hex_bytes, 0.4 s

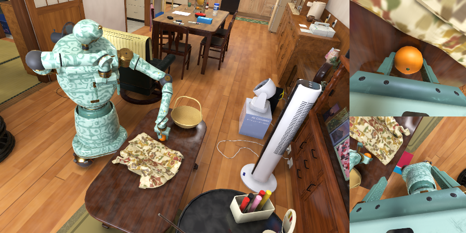R -327 680 1026, 0 100 0, -90 0 -43, 110. L 8 1117 1155, 9 97 24, -94 -1 35, 59. Camera 1598, 5 62 78, 100 -9 0

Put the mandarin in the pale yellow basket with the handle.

80080080080080080000078A80164D7FE7FD8047CA
